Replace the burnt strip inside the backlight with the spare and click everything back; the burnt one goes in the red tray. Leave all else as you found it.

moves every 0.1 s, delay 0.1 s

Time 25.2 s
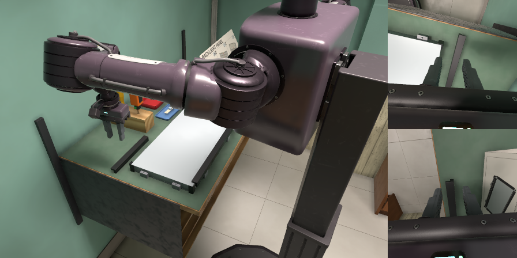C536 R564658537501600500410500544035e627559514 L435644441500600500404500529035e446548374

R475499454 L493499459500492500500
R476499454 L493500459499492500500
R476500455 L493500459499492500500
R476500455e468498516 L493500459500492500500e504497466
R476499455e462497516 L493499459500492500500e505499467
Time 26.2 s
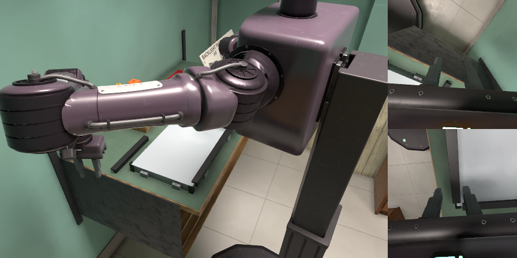C536 R536658487501600500410500544035e593559527 L426644396500600500400500500035e450549333

R477500455 L493501460500492500500
R478502457 L494503464500493500500
R480504461e447509487 L496504469499494500500
R486506472e462507488 L498506479499496500500
R492508484e479506493 L499506489500498500500
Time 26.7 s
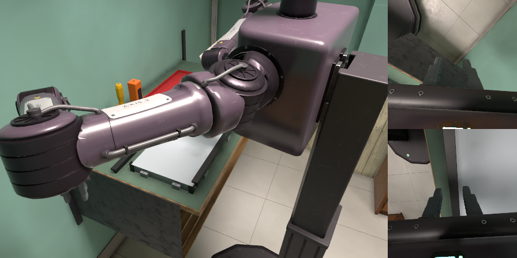C536 R524660464501600500410501544035e561563524 L422646376500600500401500486035e458552318

R498506494 L501503497
hold
hold
R501499500
hold
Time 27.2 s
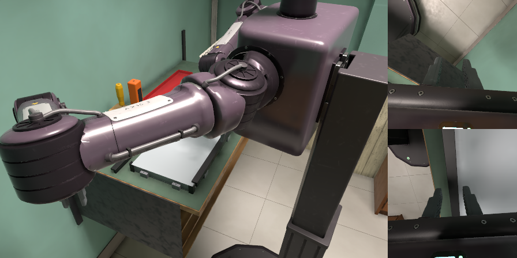C536 R523662462501600500410501544035e555565521 L422648375500600500401500485035e459553316

hold
R501500501
R502500502 L502499502
R502500502
hold
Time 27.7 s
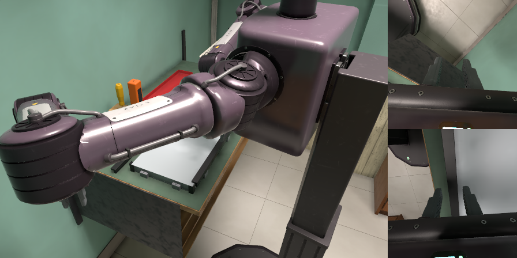C536 R522662462501600500410501544035e555565521 L422648375500600500401500485035e458553316

hold
hold
R502507500
R502515500
R503521500
R502523501500500501500
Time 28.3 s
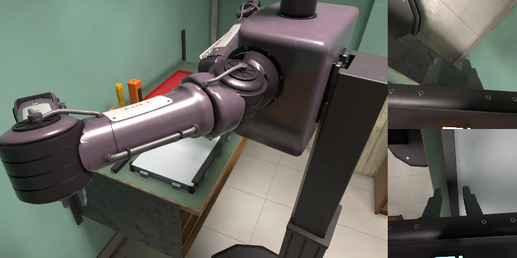C536 R522665462501600500410501544035e555567521 L422648375500600500401500485035e458553317

R501520500
R502515500
R502508500
hold
R501499500
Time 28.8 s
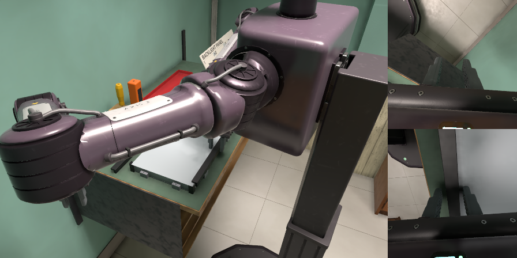C536 R523675462500600500410500544035e556573520 L422648375500600500401500485035e458553317

R501499500500500500465
hold
hold
hold
hold
hold
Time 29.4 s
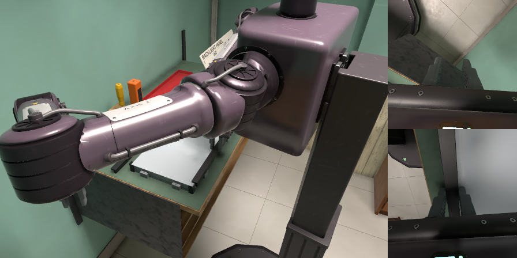C536 R523674462500600500410500544021e555573520 L422648375500600500401500485035e458553317

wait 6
R503491500
R503483501
R504478505
R506478511e511483507
R511483523e525482511
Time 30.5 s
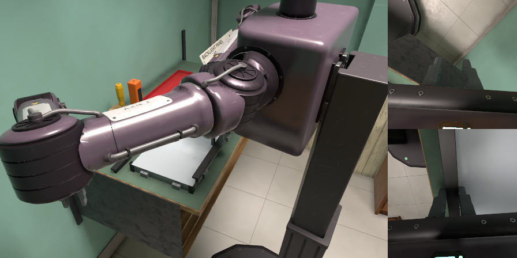C536 R523668463500600500410500544021e557569521 L422648375500600500401500485035e458553316

R516488535
R520493543
R521497546
R522499547
R521499547
